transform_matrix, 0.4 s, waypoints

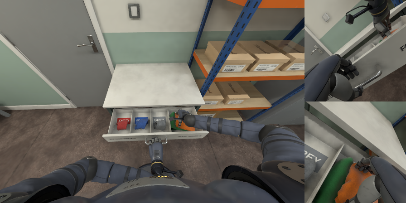R 481 -243 727, 2 0 -100, 99 -13 2, 90, tips 15 -6 124, 21 99 125, 4 99 125, -12 100 122, -27 99 105. L 302 -58 753, 50 -2 -87, -86 5 -50, 27, tips 15 -26 124, 21 -67 125, 4 -68 125, -12 -68 122, -27 -70 109. Base. Head -5 52. Camera 125 -7 1430, 61 -5 -79, -9 -100 0
right matrix: 0.135 0.991 0.022 0.481 0.991 -0.135 -0.003 -0.243 0.000 0.022 -1.000 0.727; gripper: 0.090; thumb: 0.015 -0.006 0.124; index: 0.021 0.099 0.125; middle: 0.004 0.099 0.125; ring: -0.012 0.100 0.122; little: -0.027 0.099 0.105
left matrix: -0.051 -0.865 0.499 0.302 -0.999 0.045 -0.023 -0.058 -0.002 -0.500 -0.866 0.753; gripper: 0.027; thumb: 0.015 -0.026 0.124; index: 0.021 -0.067 0.125; middle: 0.004 -0.068 0.125; ring: -0.012 -0.068 0.122; little: -0.027 -0.070 0.109
base: 0.000 0.000 0.000
head: -0.088 0.907

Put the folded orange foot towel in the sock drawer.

right matrix: 0.135 0.991 0.021 0.477 0.991 -0.135 -0.003 -0.242 0.000 0.021 -1.000 0.724; gripper: 0.096; thumb: 0.015 -0.012 0.123; index: 0.021 0.107 0.123; middle: 0.004 0.109 0.125; ring: -0.012 0.107 0.122; little: -0.028 0.104 0.102
left gripper: 0.026; index: 0.021 -0.068 0.125; ring: -0.012 -0.067 0.122
head: -0.086 0.907
